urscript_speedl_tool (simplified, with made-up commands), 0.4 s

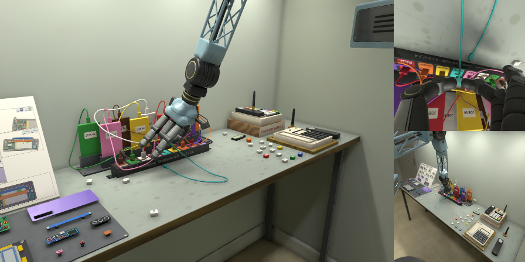R -94 334 954, -40 90 19, -57 -8 -82, 7, tips 0 -17 158, 30 103 172, 0 14 160, -30 106 171. Base. Camera 1231, 0 29 96, 100 0 0

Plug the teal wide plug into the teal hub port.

speedl(in_tool([0.032, -0.008, 0.070, -0.01, -0.01, 0.00]), a=5)
rq_move(255)
set_thumb([0.000, 0.000, 0.000])
set_index([0.000, -0.010, 0.003])
set_middle([0.000, 0.003, 0.003])
set_ring([0.000, -0.002, 0.002])
set_base([0.000, 0.000, 0.000])
